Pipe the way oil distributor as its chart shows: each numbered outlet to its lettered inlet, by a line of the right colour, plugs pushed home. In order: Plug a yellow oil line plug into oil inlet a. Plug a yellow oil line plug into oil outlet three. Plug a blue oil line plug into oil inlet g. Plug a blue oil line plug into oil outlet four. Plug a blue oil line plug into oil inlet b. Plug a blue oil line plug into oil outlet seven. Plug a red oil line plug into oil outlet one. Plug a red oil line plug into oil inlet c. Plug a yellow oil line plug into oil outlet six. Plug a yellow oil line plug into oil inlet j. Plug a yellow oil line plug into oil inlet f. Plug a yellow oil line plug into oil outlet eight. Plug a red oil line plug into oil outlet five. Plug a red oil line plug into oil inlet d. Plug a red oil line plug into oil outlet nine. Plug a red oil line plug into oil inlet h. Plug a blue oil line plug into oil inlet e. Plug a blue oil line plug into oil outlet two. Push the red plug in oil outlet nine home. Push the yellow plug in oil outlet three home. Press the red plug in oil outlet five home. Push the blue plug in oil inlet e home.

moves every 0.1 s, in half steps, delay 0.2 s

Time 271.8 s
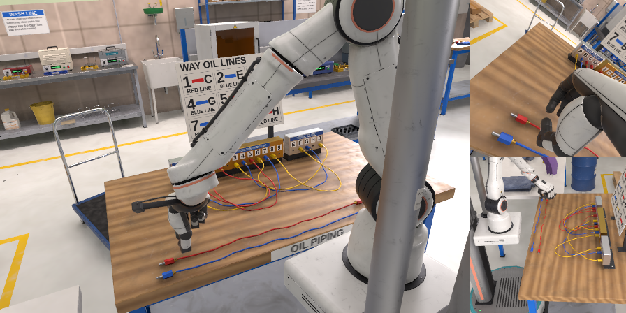C524 R459640418496600499466499594003t525549655i525585657m509562605r486557594l470556585e552505391

hold
hold
hold
R503498501
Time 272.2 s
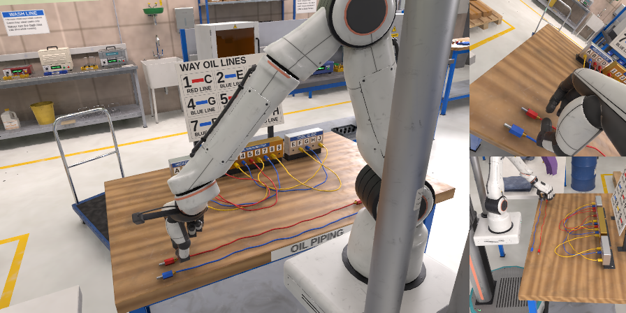C524 R457642417495600498464500593003t525549655i525585657m509562605r486557594l470556585e550505391

hold
R501498502
hold
hold
hold
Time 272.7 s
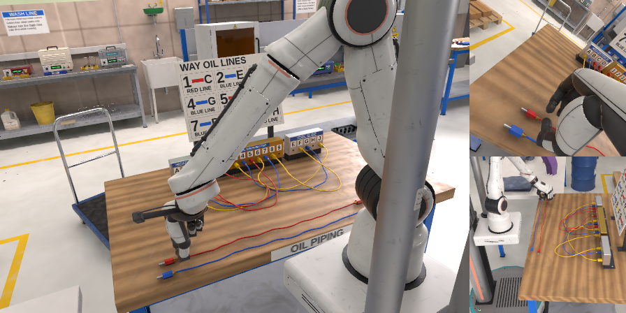C524 R457642417495600498464500593003t525549655i525585657m509562605r486557594l470556585e550505391

R499506498
R496516498500498500500
R495526496500496500500
R497528495
R498524497
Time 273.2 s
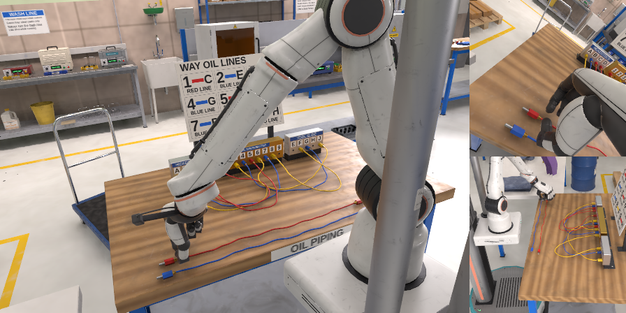C524 R457645416495600498463500593003t525549655i525585657m509562605r486557594l470556585e547506391

R500518500
hold
R503504501
hold
